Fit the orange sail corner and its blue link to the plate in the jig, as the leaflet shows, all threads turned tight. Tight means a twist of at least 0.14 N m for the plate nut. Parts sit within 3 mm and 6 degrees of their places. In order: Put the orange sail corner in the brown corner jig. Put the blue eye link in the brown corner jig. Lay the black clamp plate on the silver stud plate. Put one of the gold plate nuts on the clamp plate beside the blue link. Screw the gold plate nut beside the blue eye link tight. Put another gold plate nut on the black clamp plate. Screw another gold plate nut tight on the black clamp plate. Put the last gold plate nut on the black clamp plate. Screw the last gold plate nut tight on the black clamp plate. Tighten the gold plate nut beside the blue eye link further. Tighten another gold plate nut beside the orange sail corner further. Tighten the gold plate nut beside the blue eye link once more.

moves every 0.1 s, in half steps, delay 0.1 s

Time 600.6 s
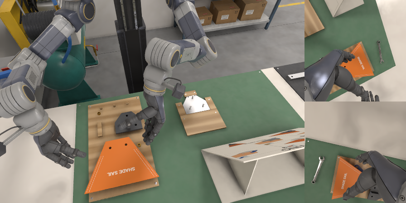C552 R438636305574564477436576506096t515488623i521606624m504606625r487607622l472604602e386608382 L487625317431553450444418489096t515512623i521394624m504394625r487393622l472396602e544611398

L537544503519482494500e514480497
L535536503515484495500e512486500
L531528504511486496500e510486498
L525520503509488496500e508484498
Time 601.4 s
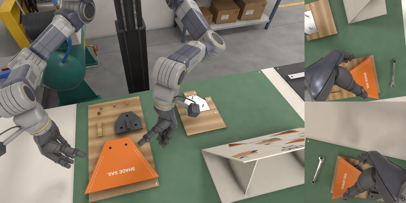C552 R438636305574564477436576506096t515488623i521606624m504606625r487607622l472604602e386608382 L497636317443564448444424467096t515512623i521394624m504394625r487393622l472396602e548606398

hold
L500500502
Rt500505501i500496501m500495500r500495500l500497502 Lt500495501i500504501m500505500r500505500l500503502
R502502502t500512501i500488501m500488500r500488500l500491505 L500502502t500489501i500512501m500512500r500512500l500509505
R502504502i500488501m500488500r500488500 L500504502t500489501i500512501m500512500r500512500
R505506503t500513500i500488500m500488500r500488500l501491504 L500508502t500487500i500512500m500512500r500512500l501509504
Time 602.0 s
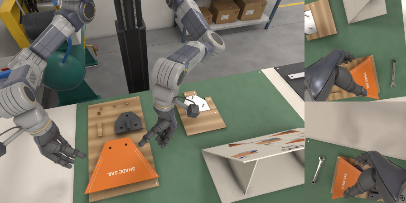C552 R438637305574564477436576506087t515496624i521597626m504599625r488599622l472599605e386608382 L497637317443564448444424467087t515505624i521403626m504402625r488401622l472401605e547606398

R505508503t500512500i500489500m500488500r500488500l501490503 L500508502t500488500i500511500m500512500r500512500l501510503
R505510503t500513500i500489500m500488500r500488500l501491502 L498508502t500488500i500511500m500512500r500512500l501509502
R504510501t500514500i500489500m500488500r500488500l500488501 L498510502t500487500i500511500m500512500r500512500l500512501
R504510501t500512500i500489500m500488500r500488500l500487500 L498512502t500488500i500511500m500512500r500512500l500513500
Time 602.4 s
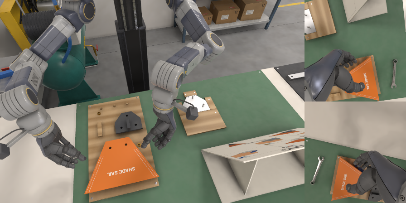C552 R439639304574564477436576506055t515512624i521582626m504582625r488582622l473585609e387610382 L496639317443564449444424467055t515489624i521418626m504418625r488418622l473415609e547608398

R505512503t500510500i500488500m500488500r500488500l500488500 L498512500498498500500t500490500i500512500m500512500r500512500l500512500
R507514503t500498500i500499500m500499500r500494500l500495500 L498514500t500491500i500506500m500505500r500505500l500505500
R506516501t501510498i500494499m500497499r500495500l500496500 L498516502t500498500i500506500m500505500r500505500l500504500
R506518501t500502500i500497500m500497500 L498518500t500497500
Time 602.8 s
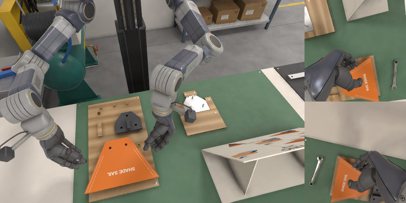C552 R440643304574564477436576506040t515519624i521574626m504575625r488572622l473574609e388612382 L495643317444564448444424467034t515478624i521428626m504428625r488428622l473426609e546610398

R507518503i500495500 L498518500t500498499i500503499m500502499
R507518503t500504500i500497500m500499500l500499500 L496518501t501487497i500507498m500504499l500501500
R506518501t501521494i500489497m500495498 L496518501t500497500i500502500m500501500
R504516501t500505499i500497499m500498499 L498516500t500492499i500504500m500503500
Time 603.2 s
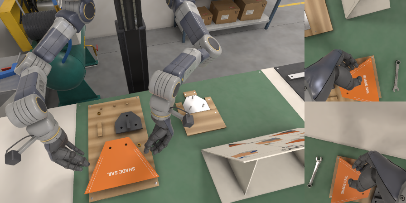C552 R441647304574564477436576506030t515525624i521569625m504571625r488570622l473572609e388613383 L494647316444564448444424467024t516471623i521434624m504431625r488430622l473428609e545611398

R505514503t499496501i500502500m500499500 L500516502t499506502i500496501m500499501
R505514503t499488503 L500514502e500502502
R502514502i500504501m500501501 L500514502e502498502
R502512502500500502500 L502512502m500499500e498502500
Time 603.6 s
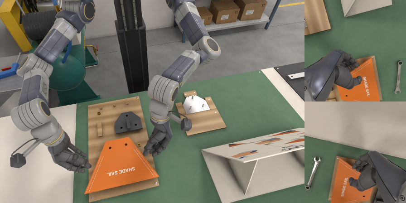C552 R441651304574564477436576506029t515525624i521568625m504569625r488570622l473572609e389616383 L494651316444564447444424467029t515475625i521431625m504431626r488430622l473428609e545612399

R503510504 L500510502500500502500
R503510504 L501510504
R503508504 L501510504
R503506504 L503508504
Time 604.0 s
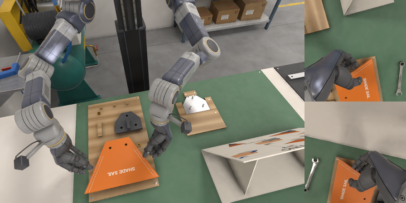C552 R441653304573564477435576506030t515524624i521569625m504569625r488570622l473572609e389617383 L494653316443564448445424467030t515476625i521431625m504431625r488430622l473428609e545614399

R502506502e500496500 L502506502
R500506502 L502504502
L501502504
R501500504 L501500504
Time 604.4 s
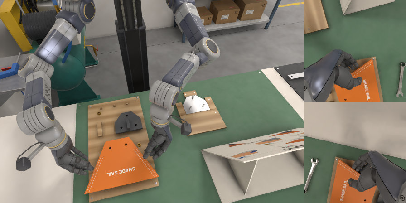C552 R442655304573564477435576506030t515524624i521569625m504569625r488570622l473572609e389617383 L494655315443564448445424467030t515476625i521431625m504431625r488430622l473428609e545615399

hold
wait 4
L503498506
hold
hold
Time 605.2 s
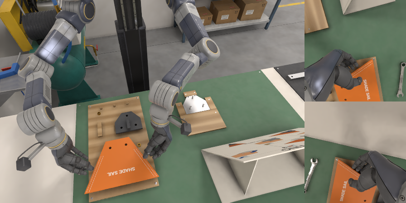C552 R441655304573564477435576506030t515524624i521569625m504569625r488570622l473572609e389617384 L494655316443564448445424467030t515476625i521431625m504431625r488430622l473428609e545615400

hold
R504516501 L498516502
R506536501 L496536501
R511542502 L492544500
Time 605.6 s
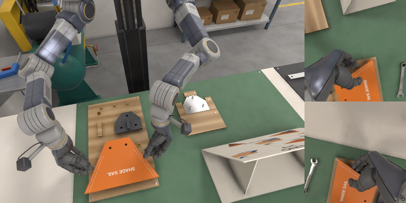C552 R442658304573564477435576506030t515524624i521569625m504569625r488570622l473572609e390619384 L494658316443564448445424467030t515476625i521431625m504431625r488430622l473428609e544617400

R515538501 L489538496
R524522499 L480522490
R532504496 L477506484
R530494496 L479494486
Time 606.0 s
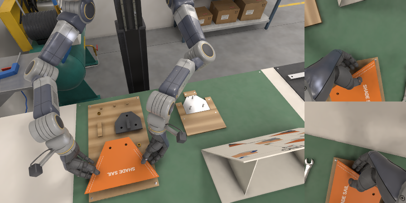C552 R446664303573564477435576506030t515524624i521569625m504569625r488570622l473572609e393621383 L490665313443564448445424467030t515476625i521431625m504431625r488430622l473428609e539617399

R520488498 L484488491
R510478500 L493478497
R505472503 L500472502
R503468504e498480492 L501468504
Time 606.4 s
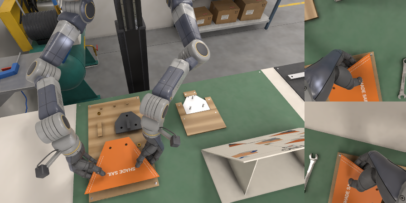C552 R449662302573564477435576506030t515524624i521569625m504569625r488570622l473572609e395620382 L487662311443564448445424467030t515476625i521430625m504431625r488430622l473428609e536615397

R503466504 L501466504
R501478504l500499500 L501478504
Ll500501500
Li500501500
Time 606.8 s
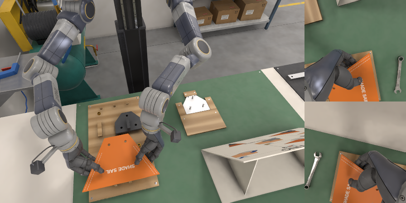C552 R450657302573564477435576506030t515524624i521570625m504569625r488570622l473572609e394617381 L487657311443564448445424467030t515476625i521430625m504431625r488430622l473428609e536613397

hold
hold
R514496518498500500500 L514496518e524504508
R529494535 L529494535498500500500l499501500e547514511
R542494551498500500500 L542494551
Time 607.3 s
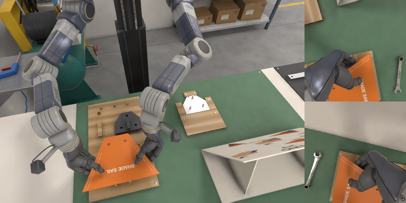C552 R451657304573564477435576506030t515524624i521570625m504569625r488570622l473572609e393618382 L489656313443563447445423467030t515476625i521431625m504431625r488430622l473428609e542614398

R550494562498500498500 L552492561498500498500
R558496568 L558494568
R562496568498500498500e505518507 L562494570498500498500l501500500
R566496567e511514502 L565494565e566524546
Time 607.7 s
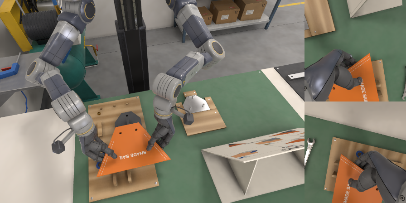C552 R461656316574563476436577505030t515524624i521570625m504569625r488570622l473572609e393623384 L498655325444563446444423468030t515476625i521431625m504431625r488430622l472429609e553620405

R569496562500500498500i500499500e520514498 L569496562500502498500
R574496557500500498500e529512492 L574496557500502498500
R578498554e536506487 L577496552500500498500
R579498550500500498500e544502484 L578498548
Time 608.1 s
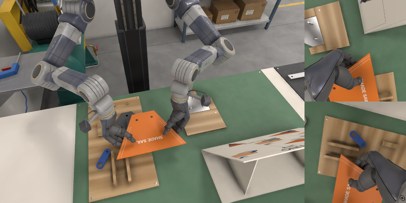C552 R476655329574562475437577504030t515524624i521569625m504569625r488570622l473572609e396626384 L514654338444563446443424470030t515476625i521431625m504431625r488430622l473428609e568626417

R582498543e550500482 L580498544
R583500539e557496481 L583500539
R584500535e563494480 L586500534
R585500531 L585500531
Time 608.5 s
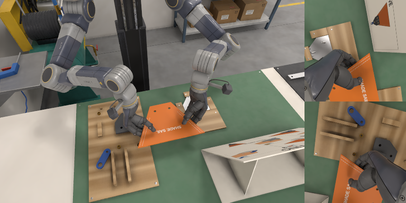C552 R494655339575561475437578504030t515524624i521569625m504569625r488570622l473572609e407626381 L532654348445563446443424470030t515476625i521431625m504431625r488430622l473428609e577630430

R587498530e580510495 L585500529
R587498530e594528511 L585498531500500498500
R583502531l499500500e596532522 L585500531
R579502528e588526526 L579502528
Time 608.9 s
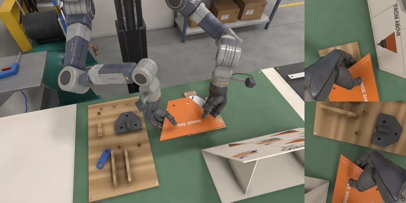C552 R516656347575561475437578504030t515524624i521569625m504569625r488570622l473572609e430630381 L553655355445563446442424470030t515476625i521431625m504431625r488430622l473428609e584631445

R570504525498500498500e578518526 L570504525498500500500
R548512519496500499500e551516523 L548512519496500499500
R525518512494500499500e526518521 L527518511495500497500
R509524506491500498500l501500500e508522519 L509522506493500497500
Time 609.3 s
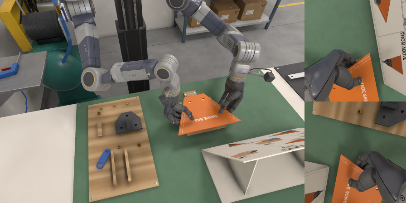C552 R529657351575561474437578503030t515524624i521569625m504569625r488570622l472572609e441633386 L567656360445562445442423471030t515476625i521431625m504431625r488430622l473428609e586632452

R501522504491500498500e499520515 L501522504493500497500
R499514504l501499500 L498514502496500499500
R498502502l500499500
Ri500500501 Li500501499
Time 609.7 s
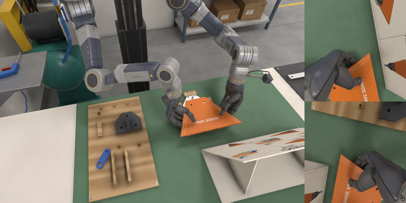C552 R531662352575559471438579499030t515524624i521569625m504569625r488570622l473572609e442637389 L568661360445561442441423475030t515476625i521431625m504431625r488430622l473428609e584636456

Ll499500500
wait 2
Ri500499499
Ll501500500
R496498503 L496498503i500500501
R494498501 L494498501
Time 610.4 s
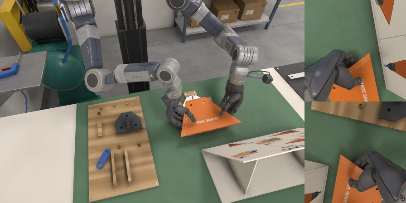C552 R531662352575559471438579499030t515524624i521569625m504569625r488570622l472572609e442637389 L568661360445561442441423475030t515476625i521431625m504431625r488430622l472428609e584636456

hold
hold
R496498503
Rl501499500
R496500503
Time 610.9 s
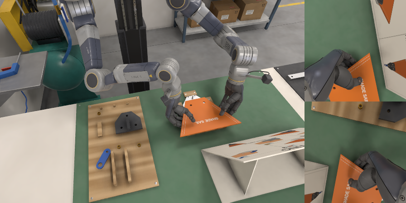C552 R530662352575559471438579499030t515524624i521569625m504569625r488570622l472572609e441637389 L568661360445561442441423475030t515476625i521430626m504431625r488430622l473428609e584636456

R498504502502500500500 L498502502502500500500
R498506502e510506508 L498506502504500501500
R498506502502500500500e510510512 L498508500
R498508502e510508510 L498506500
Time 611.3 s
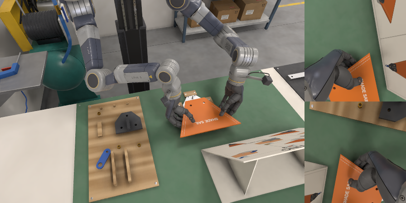C552 R530663352575559472438579500030t515524624i521569625m504569625r488570622l473572609e442639391 L568662360445561443442423473030t515476625i521431626m504431625r488430622l473428609e584636456

R498508502l499500500e508508511 L498506502
R496504503e508506509 L498506502
R496500501e505502503 L496502503i500501499
hold
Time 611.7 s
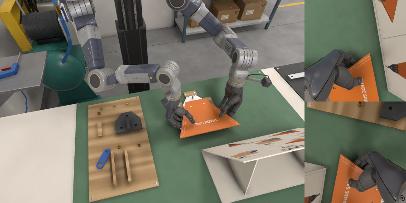C552 R530665352575559472438579500030t515524624i521569625m504569625r488570622l472572609e443640392 L568664360445561443442423473030t515476625i521431626m504431625r488430622l473428609e583636456

hold
hold
R496502499 L502502500
R495506495 L503504495
R491506487 L506504491
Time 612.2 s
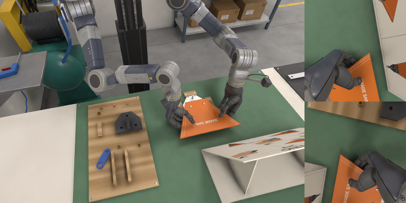C552 R530665351576559472438579500030t515524624i521569625m504569625r488569622l472572609e443640393 L568665360445561443442423473030t515476625i521431625m504431625r488430622l473428609e583637456

R490502481 L511500486
R490502480r500502500 L513498485i500500501
R490502481r500503500 L514500487
R487502486 L515502493
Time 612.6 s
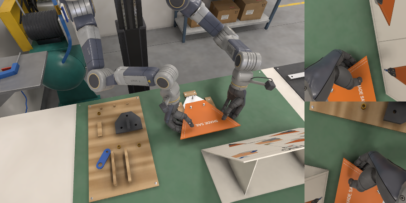C552 R529666347576559472438579500030t515524624i521569625m504569625r488567621l472572609e442640392 L571665357445561443442423473030t515476625i521430625m504431625r488430622l473428609e584635453

R484502491r500504501 L514500499
R481502497r500503501 L515500503
R478500500r500500501 L515500505
R476500503m500502500 L516498509
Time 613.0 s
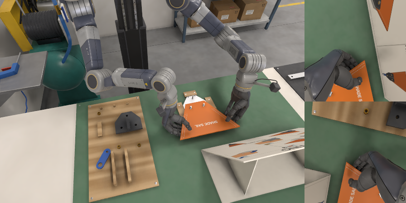C552 R526666345576559472438579500029t515524624i521569625m504568625r488571622l472572609e440641392 L575666356445561443442423473030t515476625i521430626m504431625r488430622l473428609e584635453

R476494503 L516492511e510492508
R474478505m500503501r500500499 L517476515e514484508
R475458507500500500500 L519458517
R471440508m500500501 L522440518
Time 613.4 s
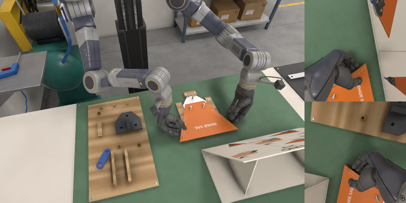C552 R521665346575559472438579500030t515524624i521569625m504570625r488570622l472572609e437642393 L579664358445561443442423473030t515476625i521431626m504431625r488430622l473428609e586633455

R467432508m500499500e490482481 L524432520
R471440506 L519440517
R478456504 L514454511
R488474502 L507474507
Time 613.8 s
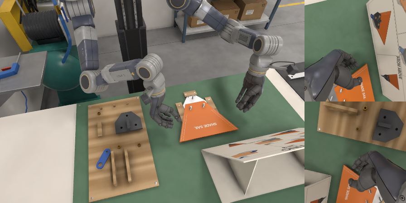C552 R514650347575559472438579500030t515524624i521569625m504569626r488570621l472572609e435639389 L584650363445561443442423473030t515476625i521431626m504431625r488430622l473428609e590627456

hold
hold
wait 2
Ri500501500
Rt515505501i501511501m500505501r500501501
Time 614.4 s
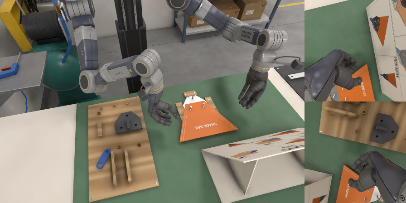C552 R514648347575559472438579500030t515524624i521569625m504569626r488570621l472572609e435638389 L585648363445561443442423473030t515476625i521431626m504431625r488430622l473428609e590626456

Rt540525492i502536497m500525504r499513503l499504500
Rt551545477i504561482m500557496r497539499l494519497
Rt537559461i505559474m500572480r496555489l491533491
R496498503t503561454i503539476m500552479r496560474l490541481
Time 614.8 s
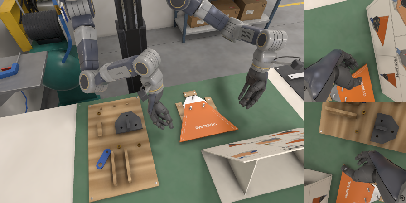C552 R514649347575559472438579500046t567563605i525626613m504623624r485606622l467589607e435638389 L585648363445561443442423473030t515476625i521431626m504431625r488430622l473428609e590627456

Rt493539468i502516486m500525484l494529483
Rt489519484i500502497m500509492r500511492
Rt494503499i496489511m500498501r500498501l499507493
Rt496487509i491460525m499457518r501474516l500496503
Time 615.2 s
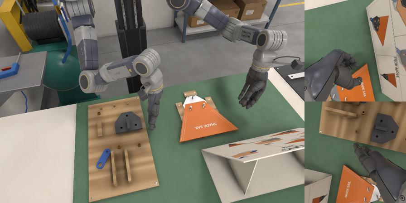C552 R514648347575559472438579500027t559602574i526639602m504649607r483639604l461619590e435638389 L585648363445561443442423473030t515476625i521431626m504431625r488430622l473428609e590627456

Rt489472514i491428527m500410503r504428510l505460515
Rt478458510i495421514m502405466r506406476l514426498
Rt468457498i499450501m503439453r506427451l515429469
Rt475467494i500478497r503470453l506458457
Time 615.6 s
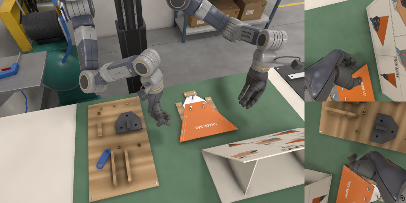C552 R514648347575559472438579500000t537564587i517558627m505546589r489544590l473549590e435638389 L585648363445561443442423473030t515476625i521431626m504431625r488430622l473428609e590627456

Rt486482495l505489473
Rt494495496i500497499m500499494r500500493
Rt497497498i500498500l501500496
Ri501495499 Le490516490
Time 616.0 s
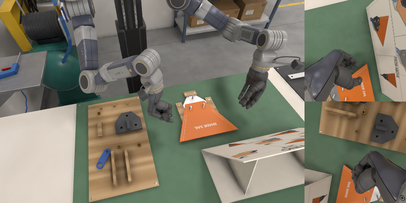C552 R514648347575559472438579500000t522546581i517552626m506543576r490540567l477538563e435638389 L585648363445561443442423473030t515476625i521431626m504431625r488430622l473428609e590627456

Le475534478
Le466540472
Le464538470
Le464534470
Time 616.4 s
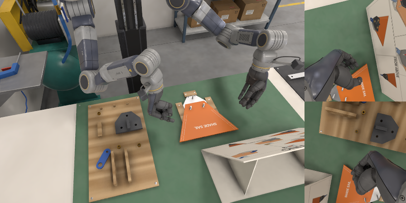C552 R514648347575559472438579500000t521544580i517548625m506543575r490540567l477538560e435638389 L585647363445561443442423473030t515476625i521431626m504431625r488430622l473428609e586632452

Le464530470
L496498503500500498500e466526470
R487498496492494510500 L496498509495508487500e474526491
R471494489480488524500 L495498517488518470500
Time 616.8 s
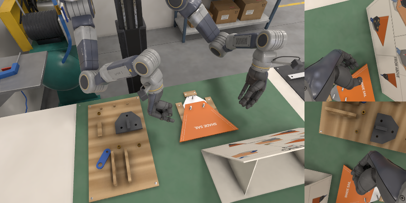C552 R513649346574561472436577497000t521544580i517548625m506543575r490540567l477538560e435638388 L585648364446563444438425476030t515476625i521431626m504431625r488430622l473428609e577641446

R456492484472480536500 L497496525482526459500
R448492482466472545500e473474477 L495496529481532455500
R445492478465468550500e467470476 L493498530483536452500
R444492474467466551500e463472479 L493498528485536452500
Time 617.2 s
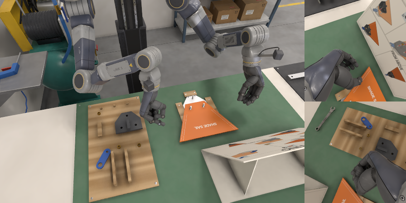C552 R502648342558575468419548467000t521544580i517548625m506543575r490540567l477538560e429633384 L585648369456572447414449502030t515476625i521431626m504431625r488430622l473428609e573647457

R442492474471464550500e459474479 L495498527485538452500
R443494476475462550500e452474483 L495500527487540454500e458536549
R443494476477458549500e442474487 L493498528489540453500
R440496475479456549500e433474492 L493498530491540453500
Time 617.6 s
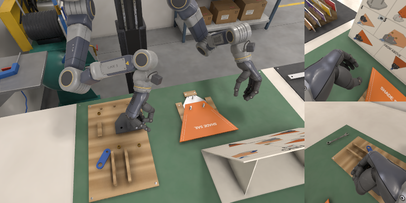C552 R489647335537586465423507436000t521544580i517548625m506543575r490540567l477538560e418627380 L585648375469581450407484533030t515476625i521431626m504431625r488430622l473428609e564655468

R438498475480454547500e422474499 L493500530493542454500
R436498474482452544500e413470504 L493500528496544456500
R436500474486448541500e405470514 L495500527498544456500
R436502472489446539500e399466523 L495500529498544456500e447518522
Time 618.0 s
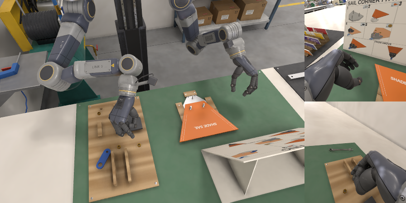C552 R476647330521590463450478417000t521544580i517548625m506543575r490540567l477538560e405623380 L584648381481587455420513558030t515476625i521431626m504431625r488430622l473428609e555658475

R434504472492446534500e397460534 L495500529500546457500e442520503
R432504472494444532500e398454544 L495500529502546457500e445516488
R432506472494442532500e403448549 L495500529506546458500e458512484
R432506472495442529500e416438551 L495502529508546458500e477506484
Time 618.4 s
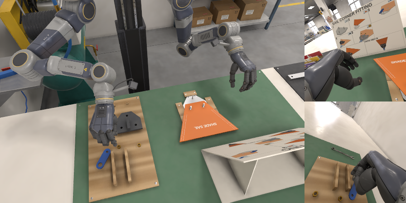C552 R461648323512593464496464407000t521544580i517548625m506543575r490540567l477538560e382614386 L584649387496591460452534581030t515476625i521431626m504431625r488430622l473428609e543662477

R438514473497446527500e435436543 L495502529509548460500e492502489
R446526476498452523500e457438531 L497502529511548459500e509498496
R462538483499464516500e475464519 L497502529513548461500
R478548490498480509500e490496510 L497502529515548462500
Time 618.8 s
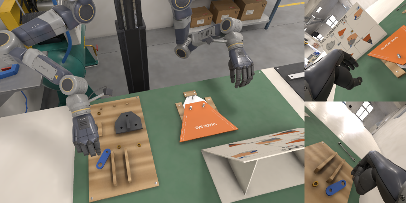C552 R447655317506594466541466415000t521544580i517548625m506543575r490540567l477538560e366599396 L584649394513593466500534594030t515476625i521431626m504431625r488430622l473428609e541663475

R491548498499490504500e501520504 L497502527516544464500e531492500
R496540501e503530504 L499500525515536471500e528492495
R500524502e504524501 L499500515509524482500
Re502508500 L501500506505510493500
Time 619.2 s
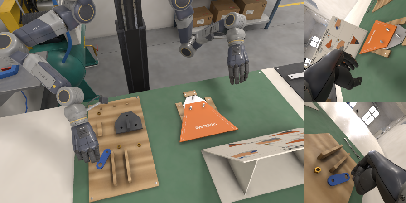C552 R446664316506594466546467417000t521544580i517548625m506543575r490540567l477538560e367604397 L584649399525592470532521592030t515476625i521431626m504431625r488430622l473428609e547662475

hold
R500498502
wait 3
R502498502 L500500502
hold
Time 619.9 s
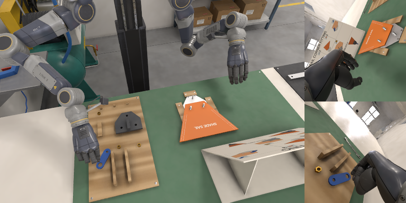C552 R446664316506594466545467417000t521544580i517548625m506543575r490540567l477538560e367604397 L584649399525593471533520592030t515476625i521431626m504431625r488430622l473428609e548661475

hold
R500512498
R499524496
R499524496
